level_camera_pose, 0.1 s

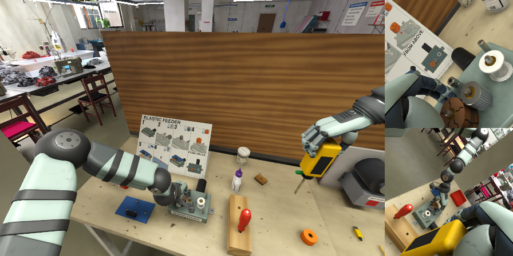R 319 268 279, 0 100 0, -99 0 13, 35, tips 13 10 104, 18 59 106, 3 58 105, -11 59 102. L -46 605 362, 0 100 -1, -26 -1 -96, 42, tips 13 -10 105, 20 -65 106, 6 -65 106, -8 -34 55. Base. Camera 672, 0 56 83, 100 0 0
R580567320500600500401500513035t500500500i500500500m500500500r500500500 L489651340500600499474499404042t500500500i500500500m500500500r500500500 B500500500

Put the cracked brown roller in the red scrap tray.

R580567320500600500401500513021t503545483i499476491m501484494r500495499 L488651340500600499474499404037t500496500i500505500m500499499
